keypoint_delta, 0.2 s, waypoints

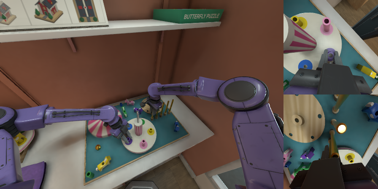R 80 547 413, 0 100 0, 65 0 -76, 11. L -82 573 238, 41 88 -24, -51 0 -86, 21. Base. Camera 1427, 0 67 74, 100 0 0

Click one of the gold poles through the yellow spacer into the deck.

R500490500503500497497500504 L500501500493500488507500512 B500500500
